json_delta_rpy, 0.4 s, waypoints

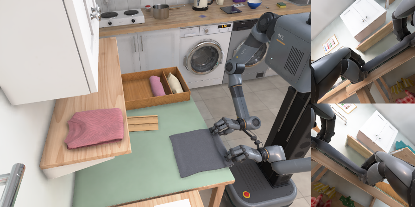R 410 26 832, 87 2 -49, 49 0 87, 5, tips 17 38 122, 25 61 125, 6 59 124, -14 43 56. L 409 189 833, 87 -4 -49, -50 -1 -87, 7, tips 17 -37 122, 25 -61 124, 6 -61 123, -14 -43 56. Base. Camera 823 735 1699, -12 -76 -64, -98 19 -5

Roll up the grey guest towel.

{"right": {"position": {"x": -0.5, "y": 0.4, "z": 8.2}, "rotation": {"roll": 0.2, "pitch": 5.5, "yaw": 0.1}, "grip": 0.00, "thumb": {"thumb_x": 1.0, "thumb_y": 9.2, "thumb_z": -3.1}, "index": {"index_x": -1.0, "index_y": -8.7, "index_z": -3.0}, "middle": {"middle_x": 0.0, "middle_y": -5.5, "middle_z": -2.2}, "ring": {"ring_x": 0.3, "ring_y": -1.2, "ring_z": 0.8}}, "left": {"position": {"x": 0.0, "y": 1.2, "z": 7.1}, "rotation": {"roll": 0.2, "pitch": 5.3, "yaw": 0.5}, "grip": 0.00, "thumb": {"thumb_x": 0.9, "thumb_y": -6.2, "thumb_z": -2.0}, "index": {"index_x": 0.1, "index_y": 4.5, "index_z": -1.3}, "middle": {"middle_x": 0.0, "middle_y": 4.1, "middle_z": -1.7}, "ring": {"ring_x": 0.1, "ring_y": 0.3, "ring_z": 0.2}}, "base": {"forward": -0.3, "left": 0.0, "turn_left": 0.0}}
